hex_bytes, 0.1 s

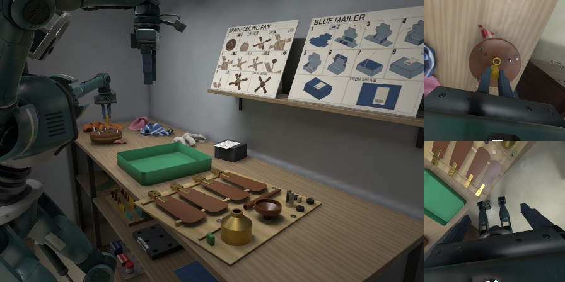R -165 54 831, 0 100 0, 10 0 -100, 110. L -589 323 1684, 1 100 0, -81 1 -59, 17. Base. Camera 477, 0 26 96, 100 -1 0

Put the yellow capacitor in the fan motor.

8008008008008008000007E480D843800800800FFF800800800
